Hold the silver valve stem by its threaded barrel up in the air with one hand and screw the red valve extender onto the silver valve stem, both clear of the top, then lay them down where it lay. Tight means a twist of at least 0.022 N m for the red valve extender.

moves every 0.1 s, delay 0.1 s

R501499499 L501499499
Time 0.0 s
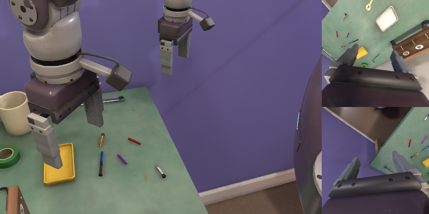C538 R509608439500600500454500411094e546496417 L466587342500600500454500411094e508477322

hold
Re505506497 Le499500500
R501499500e508509495 Le499499501
Re508510495 Le499499501
Re508510495 Le498499501
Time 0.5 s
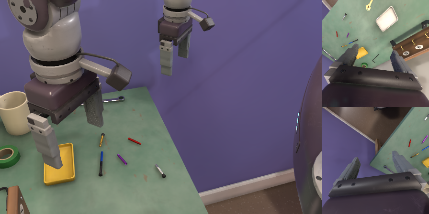C538 R509608439500600500454500411094e548498415 L466587342500600500454500411094e508477322

R499499500501498502460 L502500503500503500460
R494497502504492506460e507501494 L504502509500512500460e499500503
R489494504508484510460 L507505518500523500460
R483490506514475515460 L510508529500536500467
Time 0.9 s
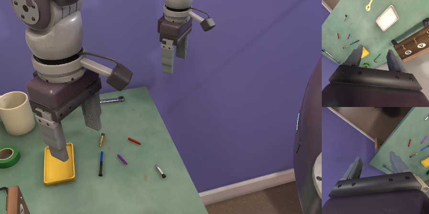C538 R508608440496600503459501409064e551500413 L467587344500600500447500415055e507477323

R478488507519469518468 L513511536500546500500
R476486507524466519500 L514514540501551500500
R480487506523470516500e514502489 L513514536501546500500e500508515
R488491502516481510500 L509510522501530501500
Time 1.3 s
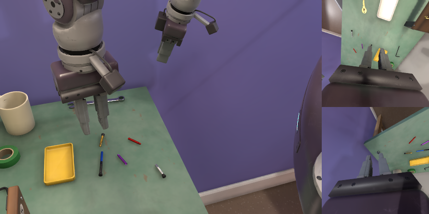C538 R499603443467592521499522402022e556497409 L472592358501600499407500463022e508482333

R494495500510490506500 L505505512501517501500
R497496500507494504500 L503503507500511500500
R498496500507495503500 L503503506500510500500
R497497499506495503500 L503504507501510500500
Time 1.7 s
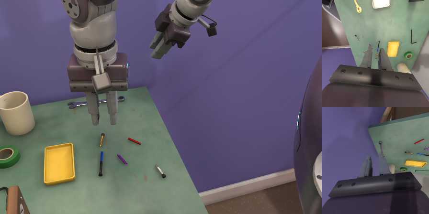C538 R495601444452583528515539409022e562500405 L474596366500600500400500496022e508484338

R496497497506494503500 L503503507501510500500
R497497500507495503500 L503503507500509500500
R498496502507495503500 L503503507500509500500
R498497501507495503500 L503503506500510500500
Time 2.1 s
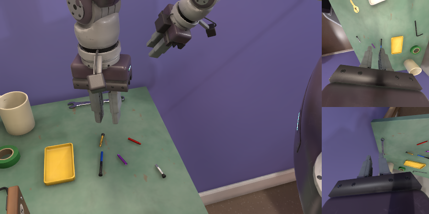C538 R493600444446578531520548415022e564502403 L475597369500600500401500511022e508486340

R497496500507494503500 L504503507500511500500
R495494499515487506500 L507509516501524500500
R492490499527478510500 L510518529501541500500
R493490496533472512500 L512524535500550500500
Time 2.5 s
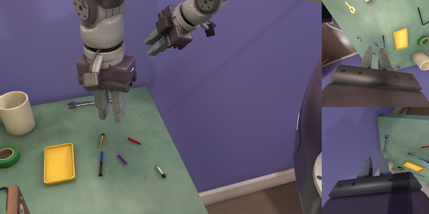C538 R491598444437569535527562426022e565504403 L477600374500600500406500534022e509489344

R495490494533469513500 L513527536500553501500
R498491490533469515500 L512530534501554501500
R501492487535470517500 L512532532501555500500
R504492484536473520500 L511535528501555500500
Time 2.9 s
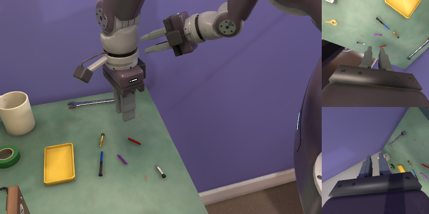C538 R489594442412539529534592479022e566511407 L482612389500600499456501590022e510502355

R508492482535475523500e486536541 L509537524501554500500
R514495479535474518500 L507535518501547500500
R520500476538473511500 L504532512501539500500
R525502472539472509500e512516523 L503524505502525500500
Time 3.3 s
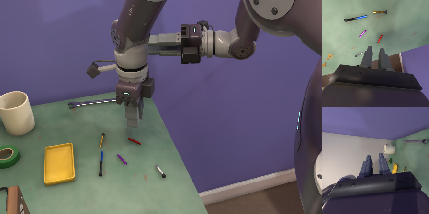C538 R492592435400504502504593537022e564524420 L485627400500600499532501595022e511518363

R528503469538472510500e512512519 L502514500502510501500e499510501
R525504473533475510500 L500506499
R522504478527478510500 Le501508498
R516504484518484508500 L500500499500500500500
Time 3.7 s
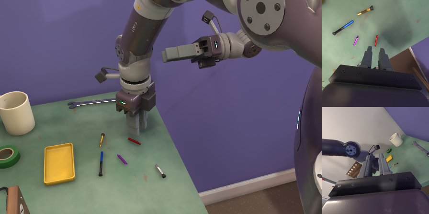C538 R503594424406500465471558576022e570529427 L486635402500600500553500585022e511524364

R509501490510490505500
R504499495505495503500
R502500497
hold
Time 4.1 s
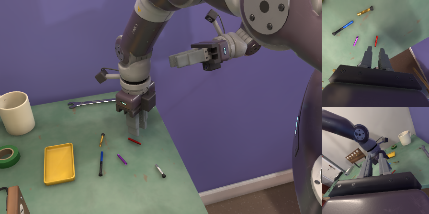C538 R507595420413500450454541579022e571531428 L486635402500600500553500585022e512526363

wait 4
R500498498
L501499498
hold
L500498498
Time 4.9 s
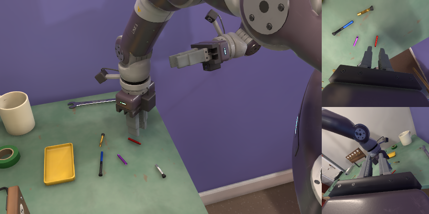C538 R507595419414500450454541579022e571531428 L486635402500600500553500585022e512526363

hold
L500499499
L501505499
L501512499
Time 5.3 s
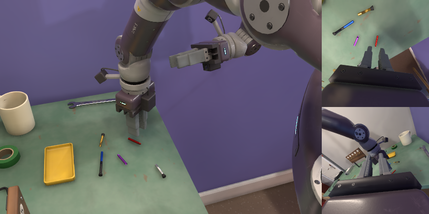C538 R507595419414500450454541579022e571531428 L486635401500600500553500585022e512525363

L501516499
L500516499
L500515499
L500511499
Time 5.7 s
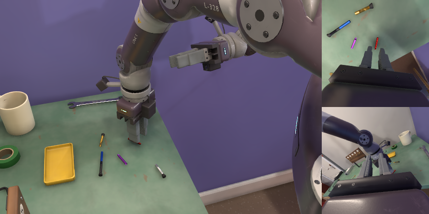C538 R507595419414500450454541579022e571531428 L486641402500600500553500585022e512531364

L501508499
L501506498
L500504499
L500504499
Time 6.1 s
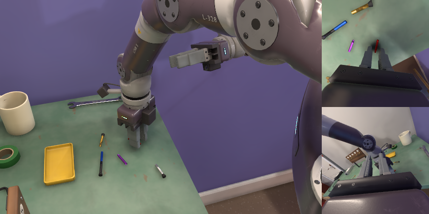C538 R507595419414500450454541579022e571531428 L486646402500600500553500585022e511536364

hold
hold
hold
L501500499
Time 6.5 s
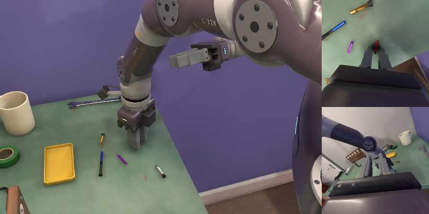C538 R507595419414500450454541579022e571531428 L486647402500600500553500585022e511537364

L501502499
hold
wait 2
L500500498
L500498498
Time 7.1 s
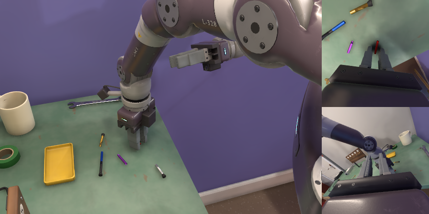C538 R507595419414500450454541579022e571531428 L486647402500600500553500585022e511537364

hold
hold
L501499499
L501499499500500500478
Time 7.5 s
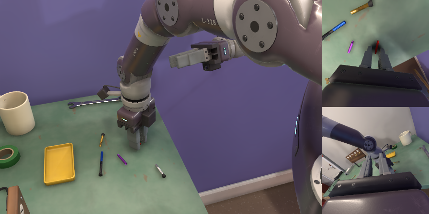C538 R507595419414500450454541579022e571531428 L486647402500600500553500585022e511537364

hold
hold
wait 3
L500497499500499500500
L500491499500495500500
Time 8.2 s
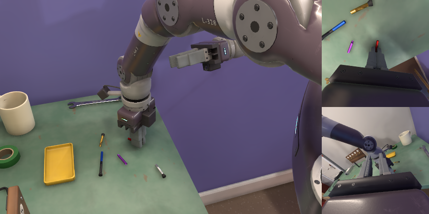C538 R507595419414500450454541579022e571531428 L486647402500600500553500585004e511537364

L500485499501489500500
L500481499500474500500
L500480499500460500500
L499479499500452500500
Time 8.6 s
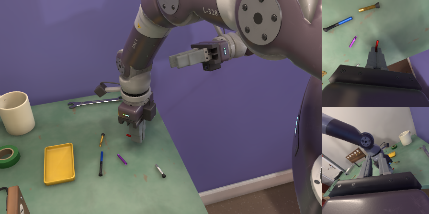C538 R507595419414500450454541579022e571531428 L486642402500600500534500594004e511532364

L498478498500449500500
L498477498500448499500
L498478498500448499500
L498478499500448499500
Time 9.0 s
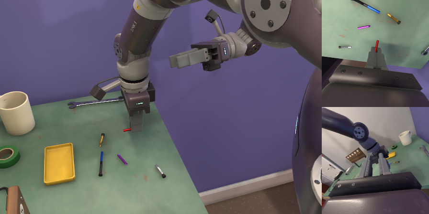C538 R507595419414500450454541579022e571531428 L485633402499600500470499595004e512523363

L498478499500448500500
L498478498499448500500
L497478499500448499500
L497478499500448499500
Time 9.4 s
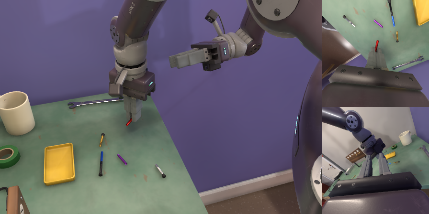C538 R507595419414500450454541579022e571531428 L484623401499600500407499537004e512516361

L497478499500448500500
L497477499500448500500
L497478499500449499500
L497478499500448499500
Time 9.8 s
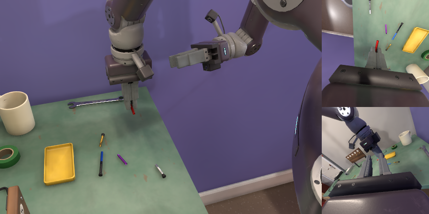C538 R507595419414500450454541579022e571531428 L483615402500600500405500470004e513510359

L497478500500448500500
L499478501500447500500
R500499498 L500477502500447500500
R496499495 L503479504500448500500
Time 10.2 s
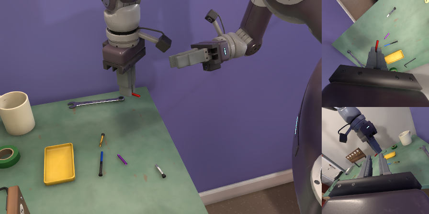C538 R507595419414500450454541579022e571531428 L481604402500600500463500407004e513505357

R490499492 L506481505500450500500
R484499489 L508486506500456500500
R482499488 L510491506500465499500
R486499491 L510495505501480500500
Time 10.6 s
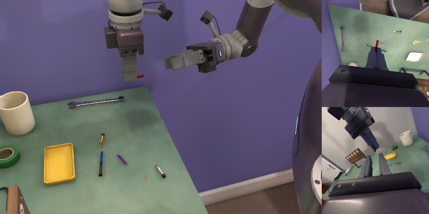C538 R503595417414500449454541579022e568531426 L483597405500600500535500406004e516501357

R493499494 L508497504
R498499497 L505498501
hold
L501499499
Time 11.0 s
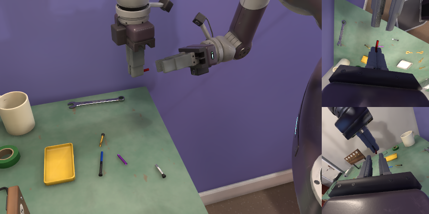C538 R499595414414500450454541579022e566531424 L486595407500600500551500414004e518500358

hold
hold
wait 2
R495498496
R489498493
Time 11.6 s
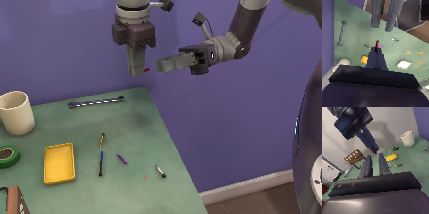C538 R499595414414500450454541579022e566531424 L487595407500600500551500414004e518500358

R486498492
R485498491500500500492
R487499491
R489499492
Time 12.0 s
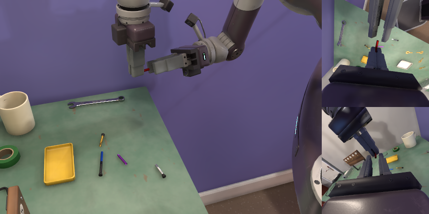C538 R494594412414500449454541579022e562532422 L487595407500600500551500414004e518500358

R492499494
R496499496
R499499498
hold
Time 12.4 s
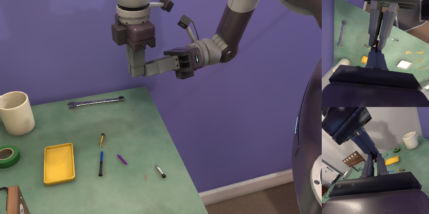C538 R489594409414499449454541579014e560532420 L487595407500600500551500414004e518500358

R500499499501500500486
hold
hold
hold
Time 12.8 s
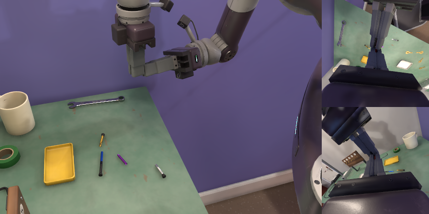C538 R489594409414500450454540579004e560532420 L487595407500600500551500414004e518500358

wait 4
L500499498500500500517
hold
hold
L501499499
R507499502 L497500496
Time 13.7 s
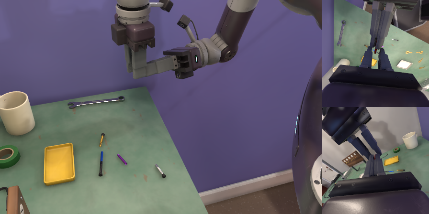C538 R489594409414500449454540579004e560532420 L486595407500600500551500414021e518500358

R519499509 L491501490
R531499516 L490505480500492500500
R540499521 L494513469500478500500
R537498519 L503522463500467500500
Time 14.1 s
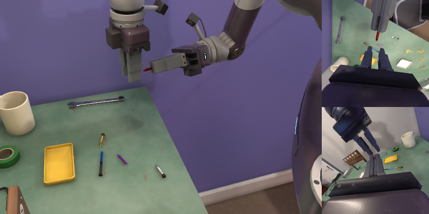C538 R497594414413500450454540579004e565531423 L483597403500600500555500416021e516499356

R525498512 L515529463500460500500
R512499505 L523533467500458500500
L526536471500457500500
L526539476500456500500
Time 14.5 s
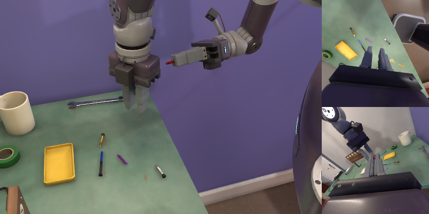C538 R508594420414500450454540579004e572531428 L489609388500600500591500458021e515498353

L524542480500457500500
L519541484500461500500
L512535490500468500500
L507526494500478500500
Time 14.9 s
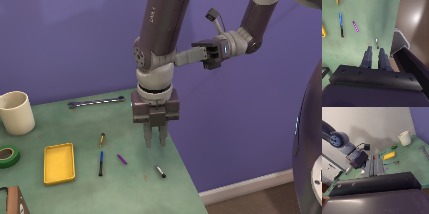C538 R508594420414500449454540579004e572531428 L498627380500600500598500520021e515507356

L503516497501490500500
L501507499501497501500
hold
hold
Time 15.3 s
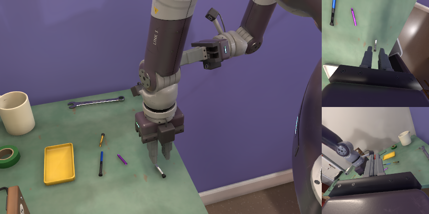C538 R508594420414500449454540579004e572531428 L500635378500600500592500540021e514513358

hold
hold
hold
L500507498
L501514498
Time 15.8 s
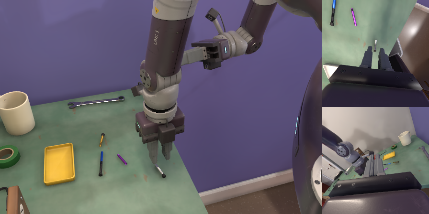C538 R508594420414500449454540579004e572531428 L500636379500600500592500540021e515513358

L501517499
L501517499
L501514498
L501510499
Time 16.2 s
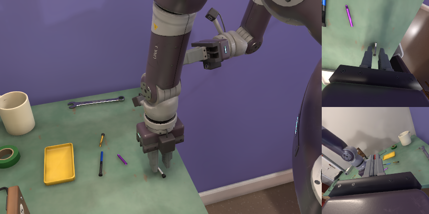C538 R508594420414500449454540579004e572531428 L500643378500600500592500540021e514520359

L501507499
L500505499
L500504499
L500503499
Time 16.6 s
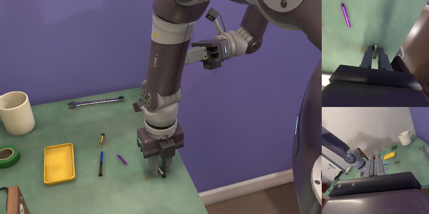C538 R508594420414500449454540579004e572531428 L500647378500600500592500540021e513523360

hold
hold
L500500499
L500499499
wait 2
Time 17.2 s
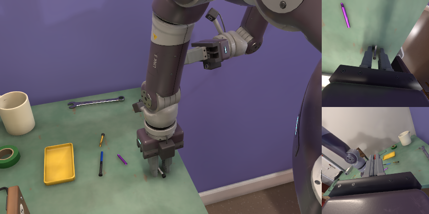C538 R508594420414500449454540579004e572531428 L500647378500600500592500540021e513524360

hold
L501499498500500500478
hold
hold
hold
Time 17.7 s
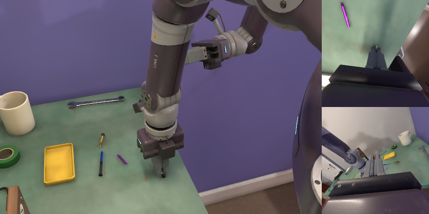C538 R508594420414500449454540579004e572531428 L500647378500600500592500540004e513524360

hold
hold
L500497499500501500500
L500489500500503500500
L499478501500507500500
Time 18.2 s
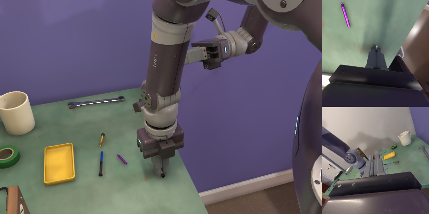C538 R508594420414500449454540579004e572531428 L500646378500600500592500539004e513523360

L495464503500519500500
L491453507500531499500
L487448512499538499500
L483448517499541500500
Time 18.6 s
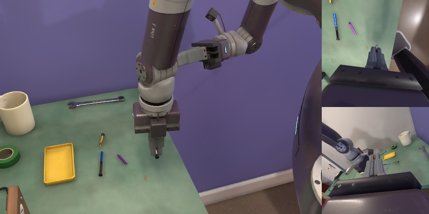C538 R508594420414500449454540579004e572531428 L497629381500600500600500506004e514511357

L479450522500541500500
R500499498 L477451527500541499500
R494499495 L478454531501542499500
R486499491 L481459534502540498500
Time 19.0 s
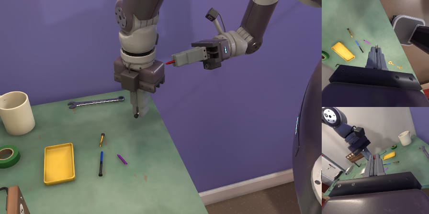C538 R508594420414500449454540579004e572531428 L488608392500600501585500447004e515500354

R480499487 L491468533501534498500
R478499485 L501478529501526499500
R484499489500500500500 L506488520501515499500
R491499493 L508495510501505499500
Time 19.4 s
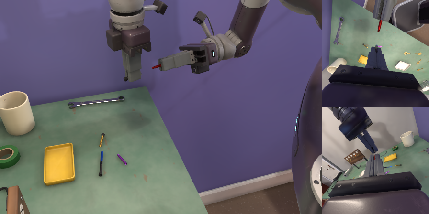C538 R499594415414500449453540579004e566531425 L485596405503600501552500415004e516500356

hold
hold
hold
hold
hold
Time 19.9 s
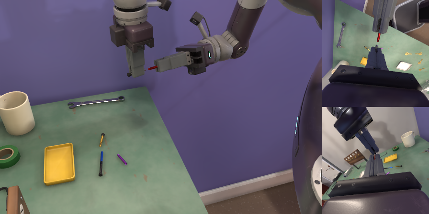C538 R497594414414500449454540579004e565531424 L487596407504600502551500414004e517501357

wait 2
R498499498
R497499497
R497499497
R497499497
